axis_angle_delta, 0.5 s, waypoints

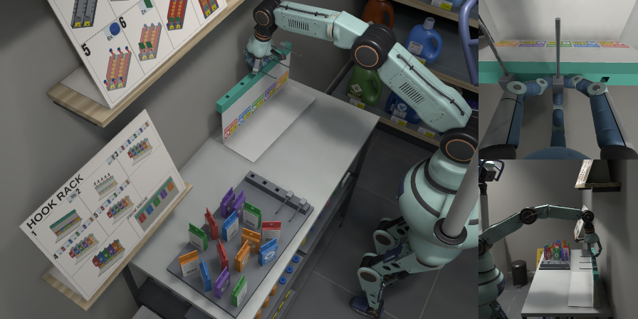R 707 -50 1071, 17 -4 -98, 61 79 7, 16, tips 0 -18 146, 14 8 146, -12 7 144. Base. Camera 107 1094 2184, 31 -53 -79, -86 -50 0

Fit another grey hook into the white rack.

position: 0.0 0.0 -0.6; rotation: 0.25 0.97 0.01 0.6; gripper: 1.8; thumb: 0.0 -0.2 0.0; index: 0.2 0.2 0.0; middle: -0.2 0.1 0.0
base: 0.0 0.0 0.0
